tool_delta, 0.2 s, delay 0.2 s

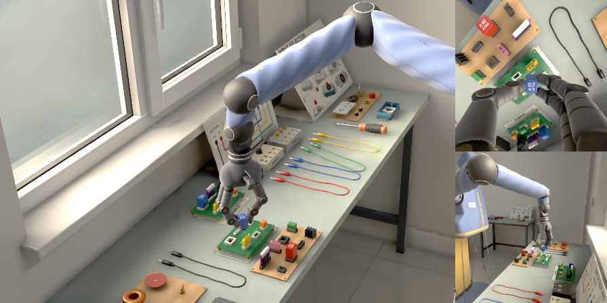R -17 1011 1565, -2 100 2, -96 -1 -28, 15, tips 0 -19 176, 15 18 178, -15 19 178. Camera 1110, -3 46 89, 100 6 0

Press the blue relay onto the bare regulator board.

R494532515496498581485t500529486i500477490m500477490
